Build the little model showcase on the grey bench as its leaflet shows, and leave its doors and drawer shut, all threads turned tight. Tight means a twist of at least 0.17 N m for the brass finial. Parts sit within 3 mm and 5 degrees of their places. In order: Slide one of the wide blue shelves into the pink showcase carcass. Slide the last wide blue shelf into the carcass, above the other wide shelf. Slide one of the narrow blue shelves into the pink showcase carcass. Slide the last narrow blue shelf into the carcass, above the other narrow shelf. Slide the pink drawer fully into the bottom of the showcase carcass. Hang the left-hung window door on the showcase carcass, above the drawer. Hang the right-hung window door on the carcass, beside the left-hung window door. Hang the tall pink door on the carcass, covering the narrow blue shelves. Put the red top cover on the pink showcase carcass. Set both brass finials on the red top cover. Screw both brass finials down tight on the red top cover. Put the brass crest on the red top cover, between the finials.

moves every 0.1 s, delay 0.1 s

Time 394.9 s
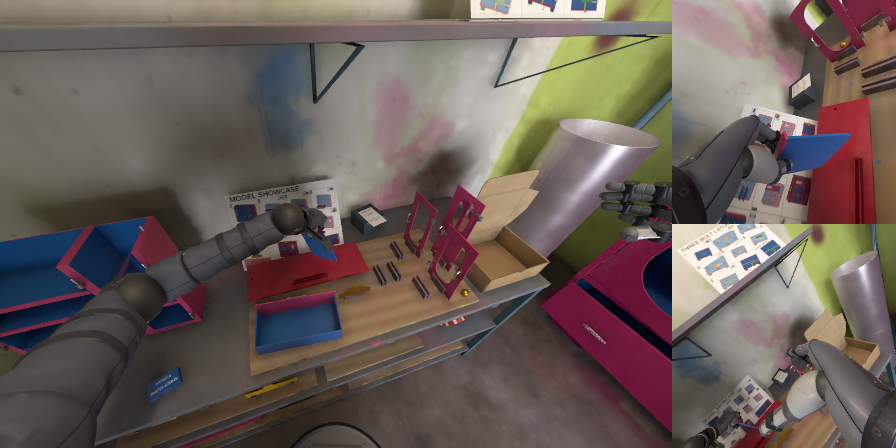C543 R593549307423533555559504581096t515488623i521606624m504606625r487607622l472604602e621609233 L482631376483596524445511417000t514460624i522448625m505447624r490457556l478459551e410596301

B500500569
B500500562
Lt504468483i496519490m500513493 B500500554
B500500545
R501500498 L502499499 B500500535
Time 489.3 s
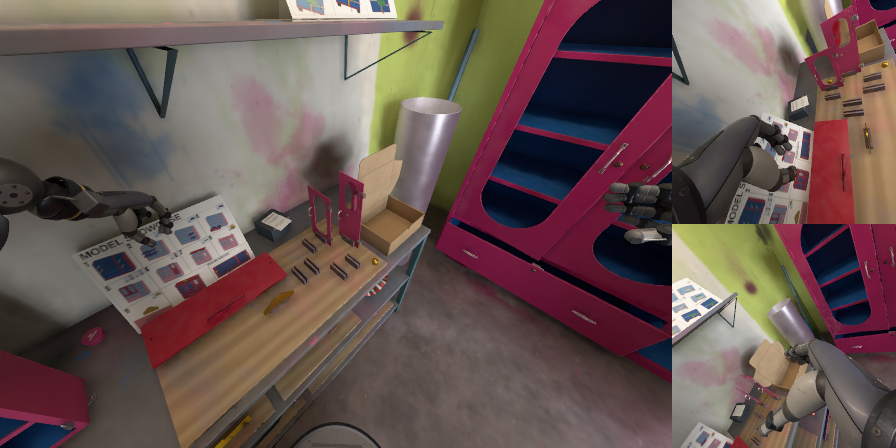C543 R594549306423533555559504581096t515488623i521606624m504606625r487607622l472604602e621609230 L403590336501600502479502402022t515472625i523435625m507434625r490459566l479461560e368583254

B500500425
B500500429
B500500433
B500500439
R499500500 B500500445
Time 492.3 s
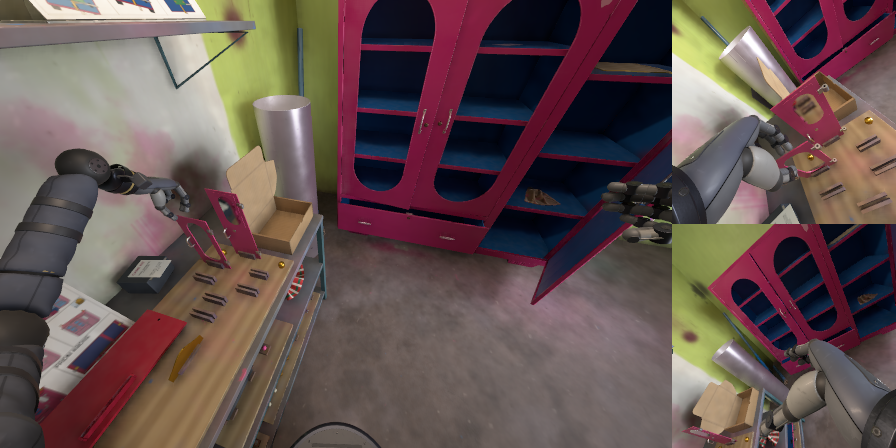C543 R594549307423533555559504581096t515488623i521606624m504606625r487607622l472604602e621609233 L385608380501600501474501403022t515472625i523435625m507434625r490459566l479461560e383587284

L493508518
L495505511
L497502505
L499501501500500500500
L500500500
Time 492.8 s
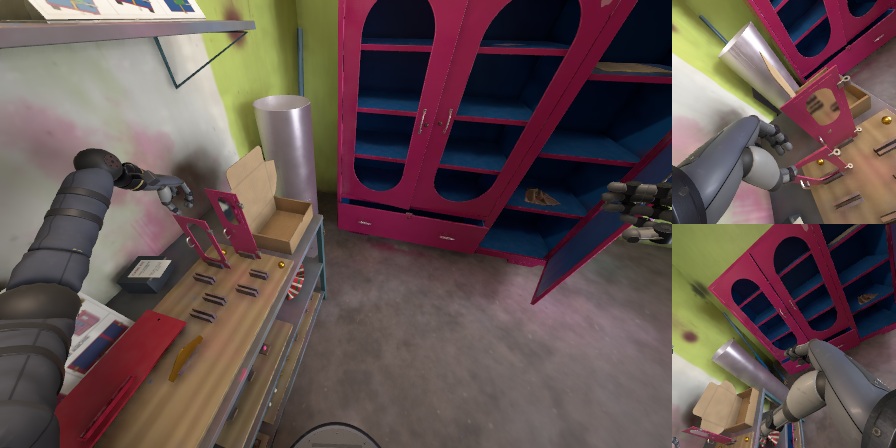C543 R594549307423533555559504581096t515488623i521606624m504606625r487607622l472604602e621609234 L382611387500600501473501404022t515472625i523435625m507434625r490459566l479461560e387585290

hold
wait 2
L500503500
L499508500
L499514500
L500518501
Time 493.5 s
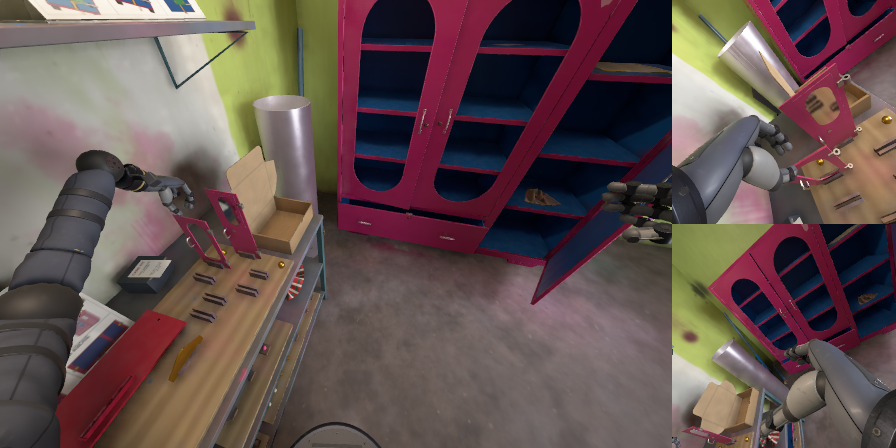C543 R594549307423533555559504581096t515488623i521606624m504606625r487607622l472604602e621609234 L382613387500600501473501404022t515472625i523435625m507434625r490459566l479461560e387587289

L500520501
L500518500
L501514500
L501508500
L500504500
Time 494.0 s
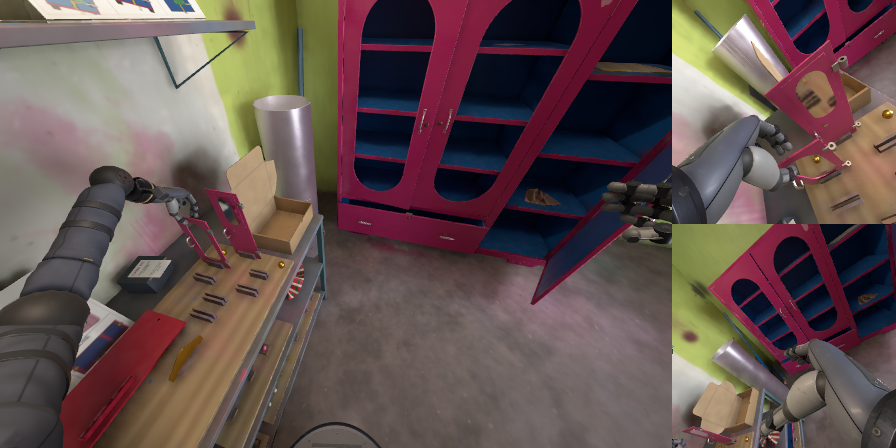C543 R594549307423533555559504581096t515488623i521606624m504606625r487607622l472604602e621609234 L382622387500600501473501404022t515472625i523435625m507434625r490459566l479461560e388590288

hold
hold
Lt500494500i500504500m500505500
Lt500493500i500505500
Li500505500m500506500
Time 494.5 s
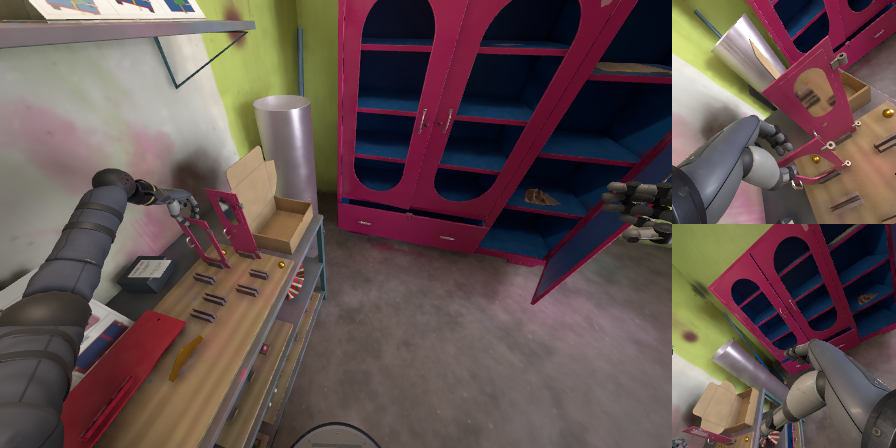C543 R594549307423533555559504581096t515488623i521606624m504606625r487607622l472604602e621609234 L382623387500600501473501404015t515468625i523438626m507438626r490459566l479461560e388590288

Lt500494500i500505500m500506500
Lt499494500i500505500m500506500
Lt499494500i500506500m500506500
Lt500494500i500506500m500506500
Lt500497499i500503499m499501499
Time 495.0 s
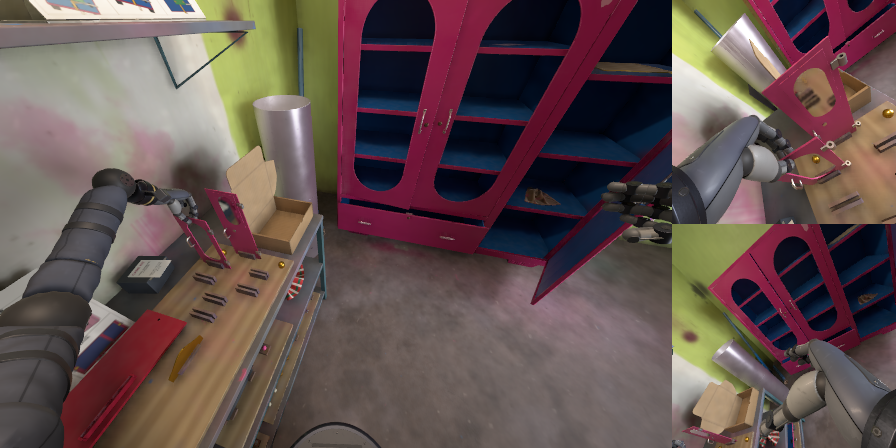C543 R594549307423533555559504581096t515488623i521606624m504606625r487607622l472604602e621609234 L382623387500600501473501404001t515461625i524446626m507446626r490459566l479461560e388590288

Lt501492497m499503498r500500499l500500499
Lt501486495i499504498m499505497r500500497l500500497
Lt502484494i498506498m500507497l501500497
Li498507497r500500497
Lm499507496r500500497l501499497
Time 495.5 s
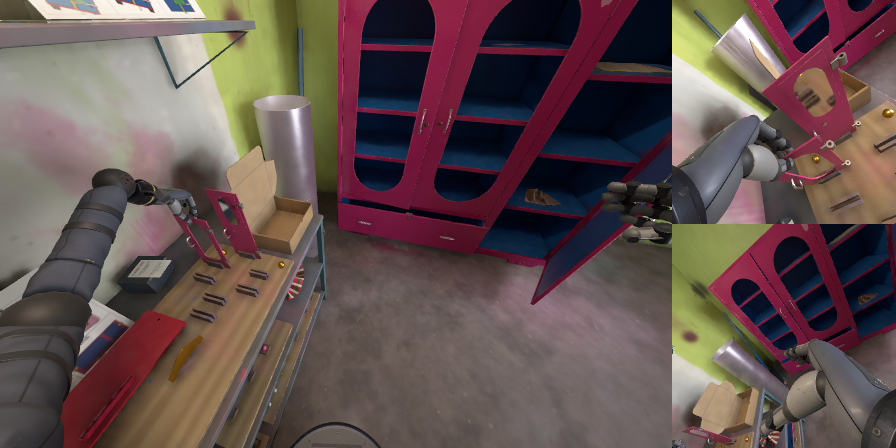C543 R594549307423533555559504581096t515488623i521606624m504606625r487607622l472604602e621609234 L382623387500600501473501404000t515459624i523446626m507446626r490460563l479461557e388590288

Lt501486495
Lr500500497l500500498
Lr500500497l500500498
L500496500
L500492500m500507497r500499497l500499498
L500486500
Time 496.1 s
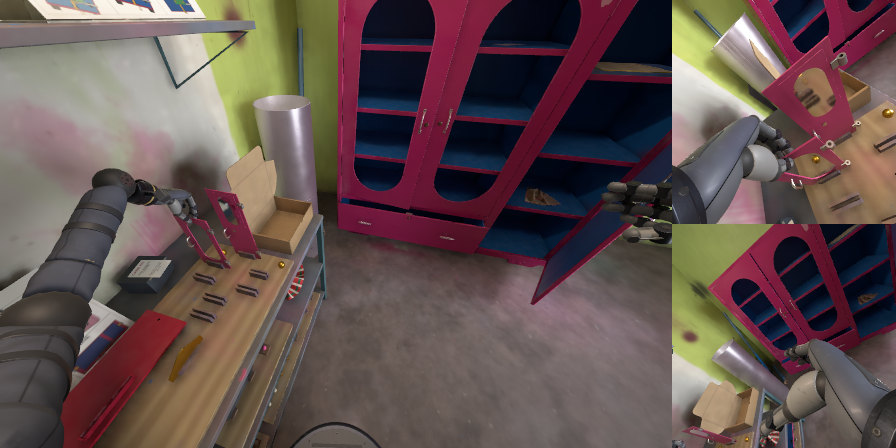C543 R594549307423533555559504581096t515488623i521606624m504606625r487607622l472604602e621609233 L382622387500600501473501404000t515459624i523446625m506446625r490460558l479460553e388589288

L500481499
L501476498r499499499l500499499
L503474497
L508475492
L514478485
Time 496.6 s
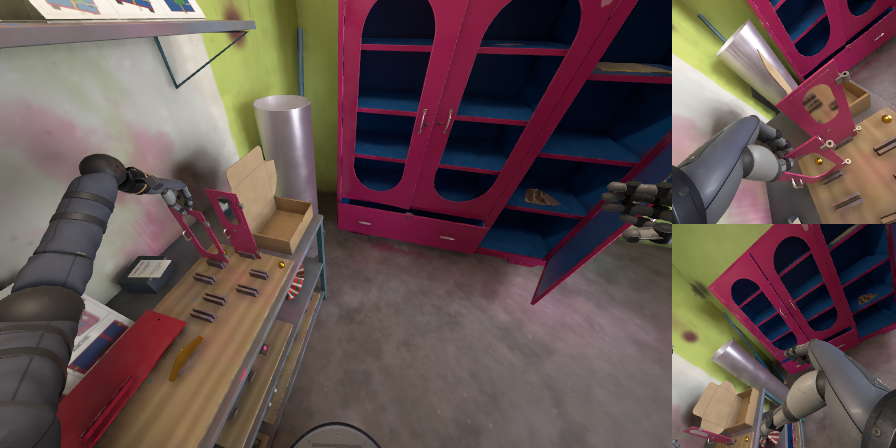C543 R594549307423533555559504581096t515488623i521606624m504606625r487607622l472604602e621609233 L383611386500600501473501404000t515459624i523446625m506446625r490458556l478459551e386586288

L522482476499499500500
L529484470499498500500
L533486466
L534486465500499499500
L534487465500498499500
